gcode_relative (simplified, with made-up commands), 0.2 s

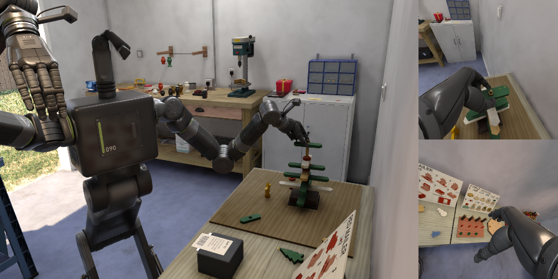R 439 -262 603, 0 0 -100, 100 0 0, 96, tips 15 -12 123, 21 106 124, 4 106 125, -13 107 122, -28 104 102. L 342 668 275, 53 31 -79, 50 -86 0, 14, tips 14 -26 124, 15 -65 126, 7 -45 63, -10 -43 57, -22 -41 51. Base. Camera 1117 -381 739, -77 55 -33, 60 80 -4

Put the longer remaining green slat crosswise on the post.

T2 G91 G1 X0.0 Y-0.1 Z-19.4 A0.0 B0.0 C0.0 S0.0
